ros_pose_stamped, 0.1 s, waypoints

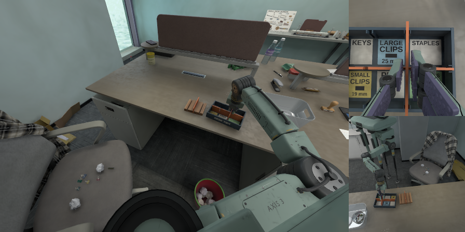R 618 -546 827, 27 -36 -89, -81 -59 -1, 11. Base. Camera 231 -29 1331, 65 -25 -72, -36 -93 0
pose: {position: {x: 0.6178, y: -0.5457, z: 0.8272}, orientation: {x: 0.866, y: -0.443, z: 0.206, w: 0.102}}
gripper: {position: 0.0110}
base: {forward: 0.0000, left: 0.0000, turn_left: 0.000}

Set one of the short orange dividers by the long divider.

pose: {position: {x: 0.6180, y: -0.5457, z: 0.8274}, orientation: {x: 0.867, y: -0.442, z: 0.207, w: 0.101}}
base: {forward: 0.0001, left: -0.0004, turn_left: 0.000}
